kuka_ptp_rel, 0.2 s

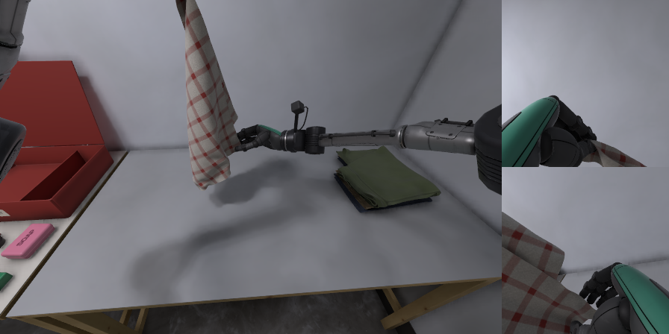R joints 110 24 -130 69 45 31 138, 644 41 205, -23 93 -30, 97 24 -1, 32, tips 15 23 124, 21 71 125, 4 71 125, -13 72 122, -28 74 109. L joints 102 25 -44 94 26 -94 43, 622 123 553, 61 6 -79, -78 -8 -62, 0, tips 16 -42 124, 22 -51 126, 4 -44 124, -12 -47 122, -28 -49 109. Torso joints 212. Base. Head 0 30. Camera 162 0 511, 77 0 -64, 0 -100 0

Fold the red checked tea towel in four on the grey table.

R: GRIP(25.6)
R: SET_thumb({thumb_x 0.0, thumb_y -0.3, thumb_z 0.0})
R: SET_index({index_x 0.0, index_y -1.0, index_z -0.1})
R: SET_middle({middle_x 0.0, middle_y -0.7, middle_z -0.2})
